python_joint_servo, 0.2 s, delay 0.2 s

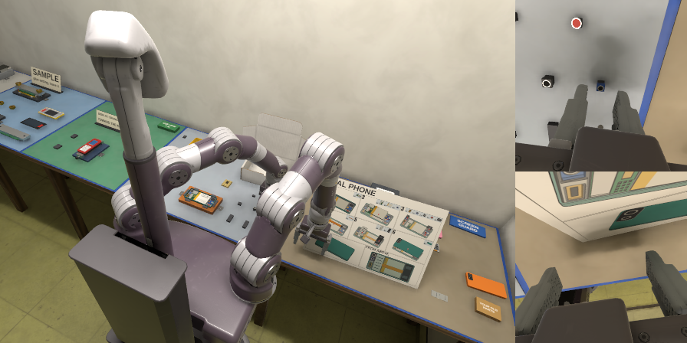R joints 20 26 20 120 1 14 -21, 355 -294 66, 0 0 -100, 0 -100 0, 94. L joints -35 49 21 66 0 45 30, 468 -94 46, 0 1 -100, -9 -100 -1, 30. Torso joints 713. Base. Camera -365 -323 1008, 70 25 -67, 40 -91 8
right.servo_j([0.344, 0.453, 0.343, 2.087, 0.015, 0.253, -0.360])
right.gripper.move(0.094)
left.servo_j([-0.609, 0.860, 0.360, 1.146, -0.006, 0.780, 0.520])
left.gripper.move(0.030)
torso.move(0.713)
base.move(0.000, 0.000, 0.000)

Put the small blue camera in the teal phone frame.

left.servo_j([-0.606, 0.859, 0.365, 1.149, -0.001, 0.767, 0.505])
